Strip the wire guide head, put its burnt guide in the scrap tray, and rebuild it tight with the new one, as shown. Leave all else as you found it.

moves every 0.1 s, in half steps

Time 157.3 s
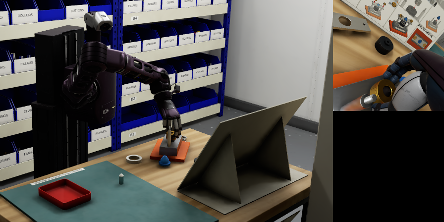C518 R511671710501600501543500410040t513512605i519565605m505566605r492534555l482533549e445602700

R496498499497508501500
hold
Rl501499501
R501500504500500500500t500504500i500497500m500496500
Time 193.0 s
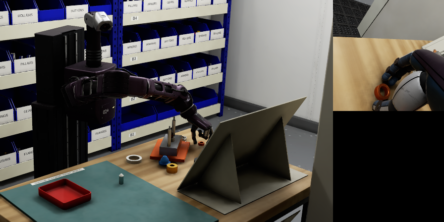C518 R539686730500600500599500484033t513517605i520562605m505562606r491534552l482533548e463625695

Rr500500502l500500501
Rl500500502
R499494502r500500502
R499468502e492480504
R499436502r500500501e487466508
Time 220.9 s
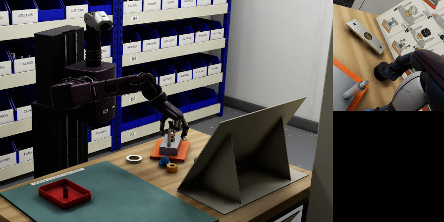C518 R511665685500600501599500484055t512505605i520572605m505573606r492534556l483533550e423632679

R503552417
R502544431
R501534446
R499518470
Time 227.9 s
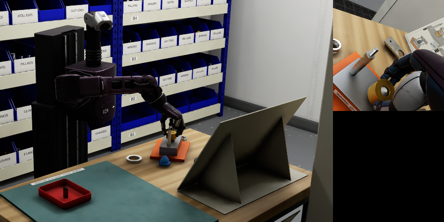C518 R511671709500600500599500490028t512517604i521558605m505558606r492536547l482535543e426625681

R499500502500610500500e546446528
R499500502500612500500e563434540
R499500504500614500500e577412566
R499500504499614502500t504516496e584392596
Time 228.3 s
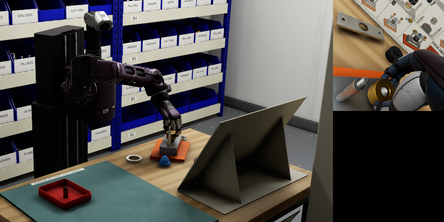C518 R511671709501600501562500422028t511517604i521558605m505558606r492536547l482535543e438612690

R497498503497584501500e562416586
R499498502496540501500
R499498502
hold
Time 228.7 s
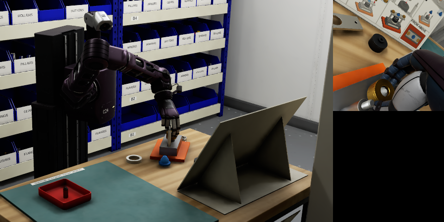C518 R511671709501600499539499408028t513517604i521558605m505558606r492536547l482535543e445601701

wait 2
Rt502511498i499494498m500494498
R499500504502496501500t500503500i500499500m500498500
R499500504502486501500t500498500i500502500m500501500
R499498502500470500500t500496500i500503500m500503500
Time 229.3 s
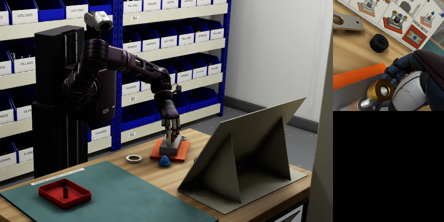C518 R510671709500600500542500409031t513516605i521559606m505559606r492536547l482535543e445602700

R501500504500436500500t500494500i500507500m500508500r500500501l500500501
R501500504500406500500i499506500m500508499r500499504l501498502e429568428
R499500502500390500500t500499500m500504499r500499503l501498504e422606413
R498500499500386500500t500502500i499501500r500498505l500499503
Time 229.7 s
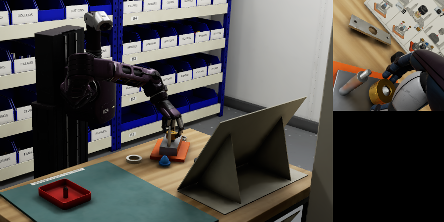C518 R511671710499600500586501448043t513510605i520566605m505567605r492535550l482533545e433614687

R500498500501388498500r500500503l500500502
R501498504501390498500r500501503l500500501e465564472
R501498503501392498500m501499500r500500502l500500501e491568476
R500500500500392500500l500500501
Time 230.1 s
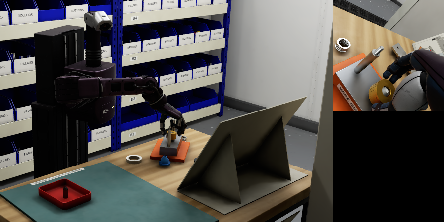C518 R511671710500600499597500524041t513513605i520566605m505566605r492535554l482533547e426628680

R500500500500390500500l500500501
R501498503500388500500r500500501l500500501
R501498504503422499500r500500501l500500501e543510504
R501500504503464499500l501500501
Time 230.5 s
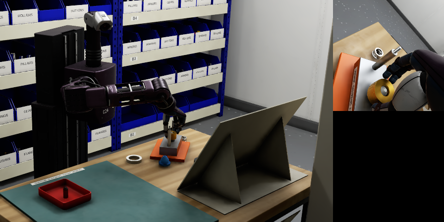C518 R511671709500600500558500582040t513513605i520566605m506565605r492534555l482533549e434634680

Rr500499501l501500501
hold
R499498502t500504500i500496500m500497500l500500501
Rt500505500i500495500m500495500
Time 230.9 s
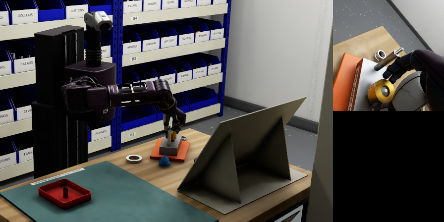C518 R511671709500600500555499584039t513513605i520565605m506565605r492534556l482533550e435633680

R499498502498502499500t500505500i500495500m500495500
R499500502498504499500t500499500i500495500m500495500
R499500502500504500500t500499500i500495500m500495500
R501500503500512500500t500502500i500499500m500499500
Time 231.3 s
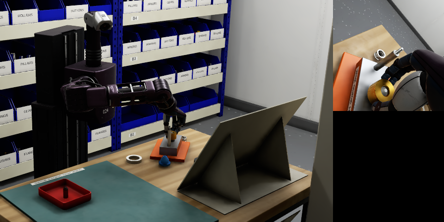C518 R511671709501600500556500583032t513515605i520559606m506560606r492534556l482533550e434633680

R499500502500524500500t500509499i500497499m499497499r500500499l500500499
R498500499500556500500t501516497i499494498m499495498r500500497l500500498
R500500500500588500500t502518496i499492498m499492497l501500498e454480499
R499498502500606500500i499491498m500492497r500500497l501500498
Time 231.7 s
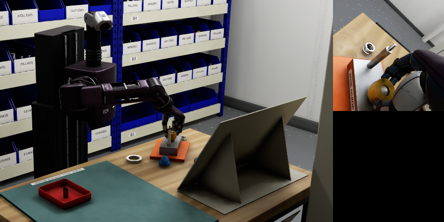C518 R511671709500600499583500556029t512518604i520559605m505559605r492534554l482533548e428631680

R499498502500608500500i498489497m500491497l501500498
R501498503500608500500r500500498
R499498502500608500500r500500498l500500498
R499498502501610498500e542450525
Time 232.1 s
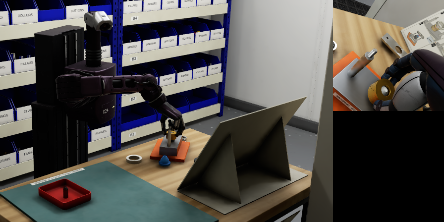C518 R511671709500600500598500482029t512518604i520559605m505559605r492533551l483533546e428624682

R499498502501612498500t503516496i499490498r500500498l500500498e562432542
R499500504500614500500e575406567
R499500502499616502500e583388597
R499498502497588501500r500501498l500501499e565412589
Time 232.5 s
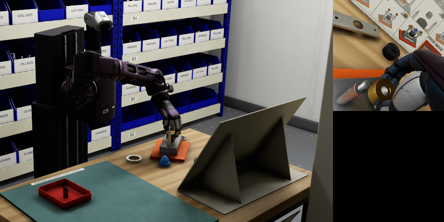C518 R511671709501600501556501417028t512518604i521559605m505559605r492533549l482533544e441606695

R499496502497544501500
hold
R499498502499502502500
hold
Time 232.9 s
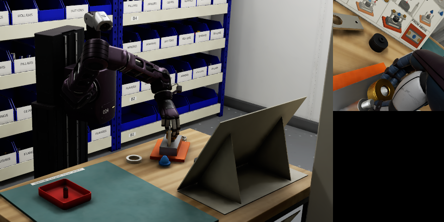C518 R510671709500600500539500408028t512517604i521558605m505558605r492534548l482534544e445601701

Ri498491498m500493498r500501500
Rt501508499i499496499m500497499
R499498502500498500500t500499500i500501500m500500499r500499500
R499498502500490500500t500497500i500502500m500502500r500499500
R499498502500478500500t500496500i500504500m500504500
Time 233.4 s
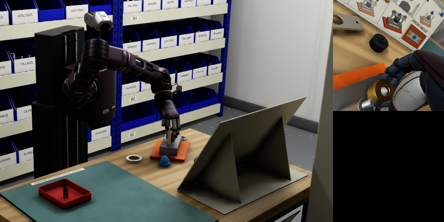C518 R511671709500600500541500409032t512515604i521560605m505560605r492534548l482534544e445601700

R499500504500452500500t500496500i500506500m500506500r500500502l500500501
R501500504500416500500t501498500r500500503l500498502e436550439
R501500504500394500500t501500500r500499503l500499504e425594416
R498500499500388500500i499501500r499501504e427606423
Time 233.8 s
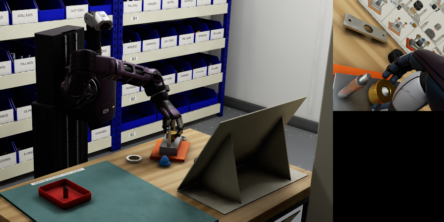C518 R511671710500600500582500442041t513512604i521566605m505565605r492533551l482533546e434611689

R498500499500388500500r499500503l500500502
R501498503501392498500m501500500r500501503l500500501
R503498505501392498500r500500502l500500501e481564475
R501498503500392500500r500500502l500500501e503562480
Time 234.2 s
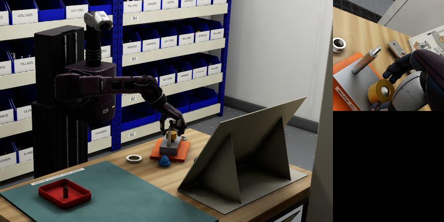C518 R511671709500600499599500517040t513513604i520566605m505566605r492534554l482533548e426626681

R500500500502390501500l501500501
R499500502502388501500l501500501
R501498504503406499500e549512504
R501498504501448498500l500500501
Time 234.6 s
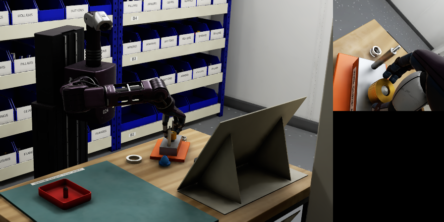C518 R511671709500600500561500579040t513513604i520566605m506566605r492534555l482533549e433633680

hold
hold
hold
Rt500505500i500495500m500495500
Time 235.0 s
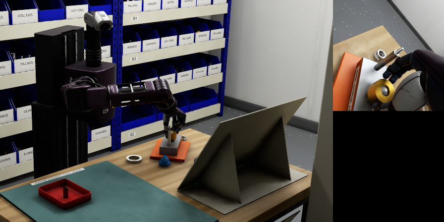C518 R510671709501600500555500583040t513513604i520566605m506565605r492534556l482533550e435633680

hold
R499500502500502500500t500505500i500495500
R499500502500506500500t500499500i500495500m500496500
R501500503500516500500t500499500i500495500m499500500
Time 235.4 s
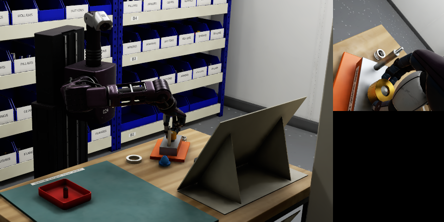C518 R511671709501600500558500582032t513515605i520560606m506561605r492534556l482533550e434633680

R501500503500530500500t500505499i500498499m500499499
R500500500499562502500t501513498i500497499m500496499r500500498l500500498
R498500499499592502500t501515497i499496499l501500498e456480500
R499498504501606498500t503510498r500500497
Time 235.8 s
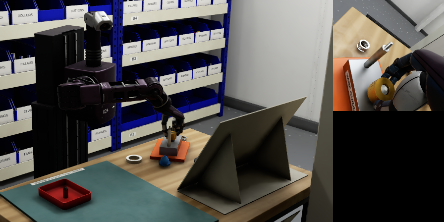C518 R511671709499600499590501544029t511518604i520560605m506560605r492534554l482533548e428631680

R499498504501610498500t503511498i499493499m499495499l501500498
R501498504501608498500t504512497i499492498m499494498r500500498e502458513
R501498504500610500500t504515497i499491498m500493498r500500498l500500498
R501498503500610500500r500500498l500500498
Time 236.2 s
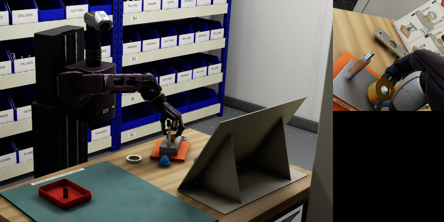C518 R510671709500600501595500469029t511518604i520560605m505559605r492534551l482533546e428623682

R501498503500612500500r500500498e568438542
R501498504498614499500t505515497r500500498l500501498e578408568
R501498504497612501500e582392595
R501498503497580501500e560420579
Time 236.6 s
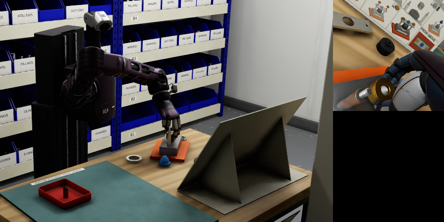C518 R510671709500600500546500411029t511518604i520560605m505559605r492533549l482534544e442606695

R501498503497536501500r500501498l500501499
hold
R502498501500502500500
R501498503
hold
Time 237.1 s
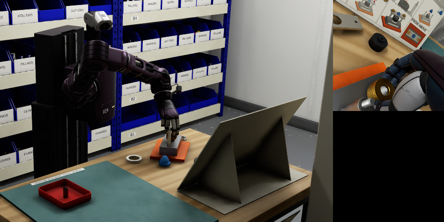C518 R510671709501600500538500408029t512518604i520559605m505559605r492534548l482535543e445602700

Rt504514497i499493498m500495498r500501500
Rt502506499i499497499m500498499
R501498503499496502500t500499500i500501500m500501500r500499500e497490508
R501498503499488502500t500497500i500503500m500503500r500499500e491492503
R501498503500476500500t500496500i500505500m500505500
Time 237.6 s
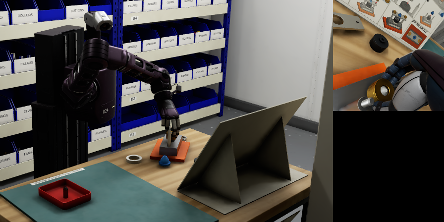C518 R510671709500600500542500409033t512516604i520561605m505561605r492534548l482535543e445601700

R499500502500444500500t500496500
R501500503500410500500t500498500i500503500m500503500r500500501l500500501e432562431
R501500504500390500500r500500503e424604411
R499500502500386500500r500499503l500498504e429612423
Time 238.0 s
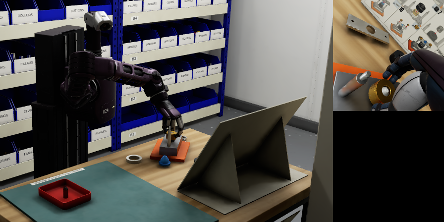C518 R511671710500600500584500445040t512513604i520565605m505565605r492534549l482535544e434613688

R498500499500388500500t501500500r500500505l500499503
R499498502500392500500m500501500
R501498503501394498500l500500501
R501500503501396498500r500500502l500500501
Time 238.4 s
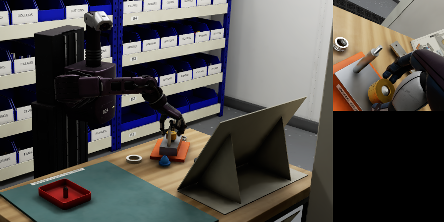C518 R510671709500600499598501521040t513513604i520566605m505566605r492534554l482534547e426627681

R501500503502394501500l500500501
R501500503500390500500l501499503
R501498504501412498500
R499498504501452498500
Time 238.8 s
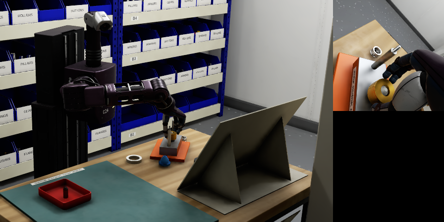C518 R511671709501600500560500580040t513513604i520566605m505566605r492534555l482532550e434633680

R499498502500486500500
hold
hold
Rt500505500i500495500m500496500
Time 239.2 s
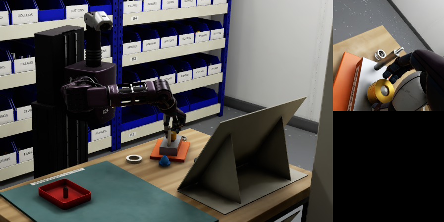C518 R511671709501600500555500583040t513513604i520565605m505566605r492534555l482532550e435633680

hold
R499500504500502500500t500505500i500495500m500496500
R499500504500506500500t500499500i500495500m500496500
R499500502500516500500t500499500i500495500m500496500
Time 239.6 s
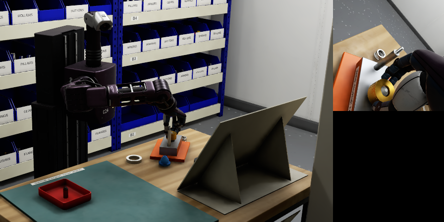C518 R511671709501600500558500582032t512515605i520560606m505560605r492534555l482532550e434633680

R499498502500530500500i499500500m500496500
R500500500499562502500i500501500m500496500e463484498
R500500500500592500500t501505499i500497499m500499499
R497498501500604500500t501512498i500493498m500496498r500500498l500501498
